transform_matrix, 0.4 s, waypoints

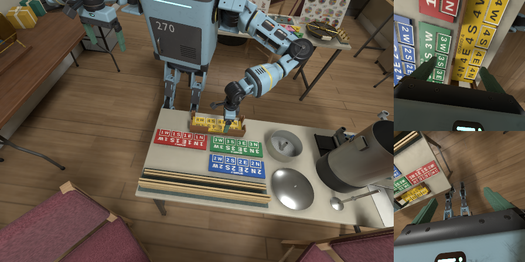R 409 -140 449, 0 0 -100, 0 -100 0, 110. L 330 360 102, 0 0 -100, -98 -22 0, 102. Base. Camera 923 343 833, -55 -12 -83, -30 95 6
right matrix: 1.000 0.000 0.001 0.409 0.000 -1.000 0.002 -0.140 0.001 -0.002 -1.000 0.449; gripper: 0.110
left matrix: 0.222 -0.975 0.000 0.330 -0.975 -0.222 0.004 0.360 -0.004 -0.001 -1.000 0.102; gripper: 0.102
base: 0.000 0.000 0.000

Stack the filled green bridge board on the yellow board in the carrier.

right matrix: 1.000 0.000 0.001 0.409 0.000 -1.000 0.001 -0.140 0.001 -0.001 -1.000 0.449
left matrix: 0.198 -0.980 0.006 0.387 -0.980 -0.198 -0.003 0.442 0.004 -0.005 -1.000 0.092
